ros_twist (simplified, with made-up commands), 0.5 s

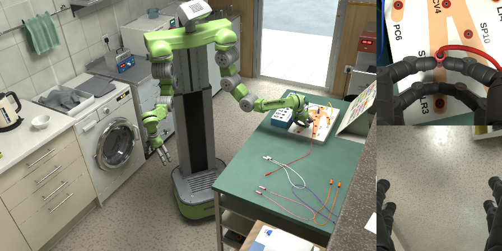R 397 -342 911, -2 3 -100, 87 48 0, 126, tips 18 -74 147, 18 74 147, -18 74 147, -18 -74 147. L 387 567 870, -23 43 -87, 88 47 0, 6, tips 19 11 131, 18 -11 131, -18 -6 131, -18 6 130. Base. Camera 1850 -468 2111, -80 17 -57, 27 96 -9

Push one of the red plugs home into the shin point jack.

right_twist: {linear: {x: 0.000, y: 0.000, z: 0.000}, angular: {x: 0.00, y: 0.00, z: 0.00}}
right_gripper: {position: 0.126}
right_thumb: {thumb_x: 0.000, thumb_y: 0.000, thumb_z: 0.000}
right_index: {index_x: 0.000, index_y: 0.000, index_z: 0.000}
right_middle: {middle_x: 0.000, middle_y: 0.000, middle_z: 0.000}
right_ring: {ring_x: 0.000, ring_y: 0.000, ring_z: 0.000}
left_twist: {linear: {x: -0.001, y: -0.001, z: 0.020}, angular: {x: 0.00, y: 0.00, z: 0.00}}
left_gripper: {position: 0.000}
left_thumb: {thumb_x: 0.000, thumb_y: 0.000, thumb_z: 0.000}
left_index: {index_x: 0.000, index_y: 0.002, index_z: -0.002}
left_middle: {middle_x: 0.000, middle_y: 0.000, middle_z: 0.000}
left_ring: {ring_x: 0.000, ring_y: 0.000, ring_z: 0.000}
cmd_vel: {linear: {x: 0.000, y: 0.000}, angular: {z: 0.000}}
